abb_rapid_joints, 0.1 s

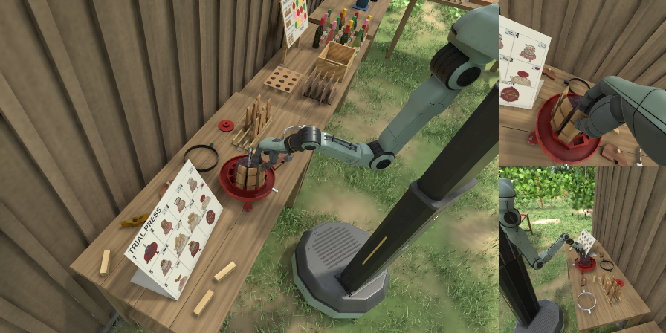R joints -69 8 110 -25 -83 49, 341 486 211, 2 19 -98, 95 32 8, 5, tips 19 44 148, 31 69 150, 7 67 150, -14 51 67. Torso joints 783. Base. Camera -304 1028 1158, 53 -39 -75, -51 -85 8
MoveAbsJ [-69.1,7.8,109.7,-25.2,-82.8,48.8], vmax, fine, tool0;
g_MoveTo 5.3;
Set_thumb [19.1,43.6,148.4];
Set_index [31.0,68.9,149.6];
Set_middle [7.4,67.1,150.3];
Set_ring [-13.8,51.3,67.4];
Set_torso [783.4];
Set_base [0.0,0.0,0.0];

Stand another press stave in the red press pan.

MoveAbsJ [-69.1,7.5,109.1,-25.2,-82.0,49.2], vmax, fine, tool0;
g_MoveTo 0.0;
Set_thumb [20.6,64.8,140.4];
Set_index [28.8,59.9,146.1];
Set_middle [7.5,55.4,144.9];
Set_ring [-13.7,51.0,67.6];
